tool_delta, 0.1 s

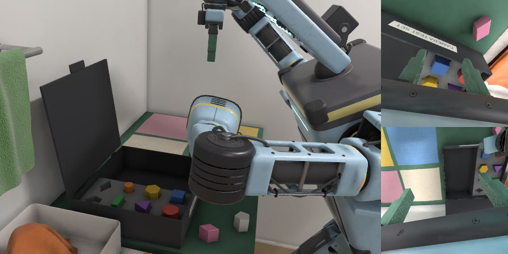R 71 186 969, 0 100 0, -6 0 -100, 110. L 54 499 777, -14 99 0, -3 -1 -100, 60. Base. Camera 629, 2 40 92, 100 -6 0

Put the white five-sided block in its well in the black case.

R500500500 L534505495499498493500 B500500500
